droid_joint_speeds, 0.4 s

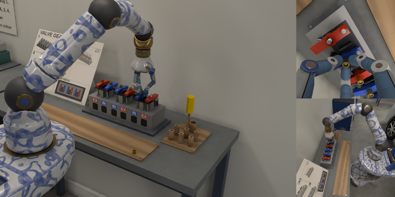R joints 40 43 45 87 -33 63 -103, 568 -92 146, 0 0 -100, -44 90 0, 12, tips 0 -14 146, 12 7 146, -11 7 146. Torso joints 553. Base. Camera -567 -798 737, 78 46 -43, 52 -85 4

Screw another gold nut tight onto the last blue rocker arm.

[-0.17, -0.11, -0.29, 0.01, 0.23, -0.09, 1.31, 1.00, 0.000, 0.006, 0.000, -0.006, -0.003, -0.005, 0.008, -0.005, -0.004, 0.001, 0.000, 0.000, 0.000]
